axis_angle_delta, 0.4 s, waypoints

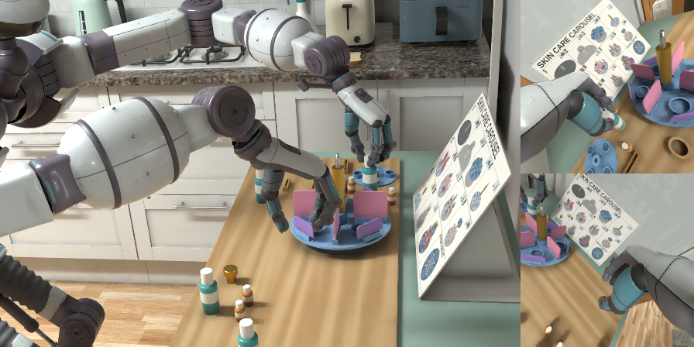R 802 -293 213, -1 0 -100, 95 30 -1, 38, tips 21 29 153, 34 87 155, 9 87 155. L 905 174 121, 2 -1 -100, -86 51 -3, 13, tips 21 -39 153, 34 -72 155, 9 -74 154. Base. Camera 963 -1377 821, -18 89 -42, 98 16 -8

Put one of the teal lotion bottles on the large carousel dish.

right position: 0.0 0.0 0.0; thumb: 0.0 0.0 0.0; index: 0.0 0.0 0.0
left position: -0.5 -4.9 5.6; rotation: -0.14 0.99 0.08 0.5; gripper: 0.1; thumb: 0.1 -0.9 -0.2; index: -0.1 0.5 -0.2; middle: 0.0 0.4 -0.2
base: 0.0 0.0 0.0
